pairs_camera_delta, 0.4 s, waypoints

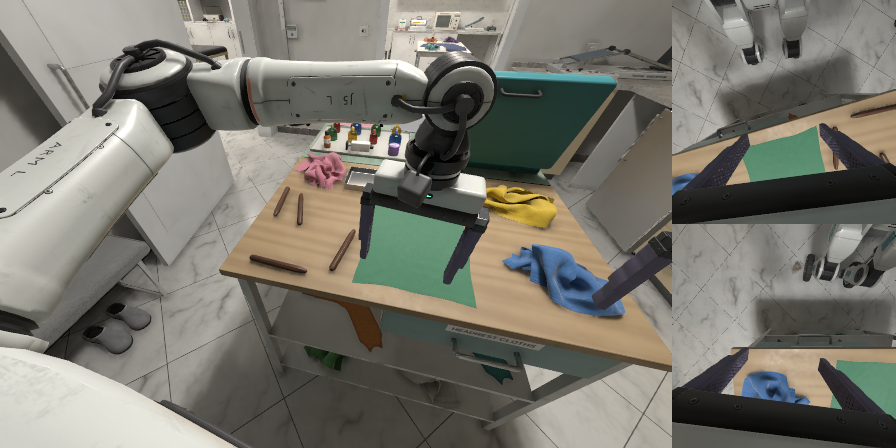R 471 131 360, 0 74 67, -93 -25 28, 128. L 116 63 418, 0 74 67, -93 -25 28, 128. Base. Head 22 42. Camera 1334, 0 -74 -67

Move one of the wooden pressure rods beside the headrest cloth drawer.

R: position x=+0 y=-1 z=-1 rotation rx=+0.1 ry=+0.0 rz=+0.0 | L: position x=+0 y=-1 z=-1 | base forward=+9 left=+0 turn_left=+0.3
